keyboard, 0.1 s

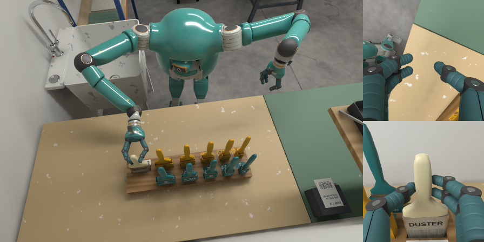R -235 834 266, 12 4 -99, -99 -1 -12, 20, tips 0 -19 145, 12 19 146, -12 18 146. L 393 833 643, 0 100 1, 45 1 -89, 33, tips 0 26 145, 12 -25 147, -12 -25 147. Base. Camera 1010, -4 88 47, 100 5 0

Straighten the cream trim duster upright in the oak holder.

R> s1 i1 x15 L> x1
